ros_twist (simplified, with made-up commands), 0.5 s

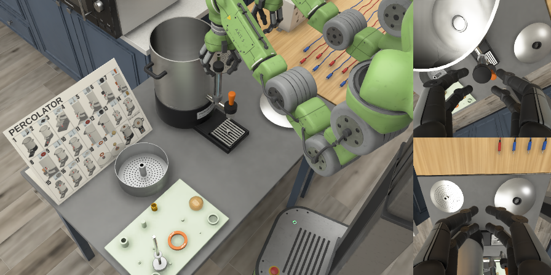R 494 -370 269, 0 0 -100, -97 26 0, 12, tips 19 -14 146, 18 14 147, -18 14 147, -18 -14 146. L 523 -56 325, 0 0 -100, -79 -62 0, 49, tips 19 32 146, 18 -32 146, -18 -26 146, -18 26 146. Base. Camera 137 813 1256, 26 -53 -81, -89 -45 1

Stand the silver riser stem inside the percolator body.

right_twist: {linear: {x: 0.000, y: 0.000, z: 0.000}, angular: {x: 0.00, y: 0.00, z: 0.00}}
right_gripper: {position: 0.012}
right_thumb: {thumb_x: 0.000, thumb_y: 0.000, thumb_z: 0.000}
right_index: {index_x: 0.000, index_y: 0.000, index_z: 0.000}
right_middle: {middle_x: 0.000, middle_y: 0.000, middle_z: 0.000}
right_ring: {ring_x: 0.000, ring_y: 0.000, ring_z: 0.000}
left_twist: {linear: {x: -0.001, y: 0.001, z: 0.006}, angular: {x: 0.00, y: 0.00, z: 0.00}}
left_gripper: {position: 0.039}
left_thumb: {thumb_x: 0.000, thumb_y: -0.007, thumb_z: 0.002}
left_index: {index_x: 0.000, index_y: 0.008, index_z: 0.000}
left_middle: {middle_x: 0.000, middle_y: 0.000, middle_z: 0.000}
left_ring: {ring_x: 0.000, ring_y: 0.000, ring_z: 0.000}
cmd_vel: {linear: {x: 0.000, y: 0.000}, angular: {z: 0.000}}
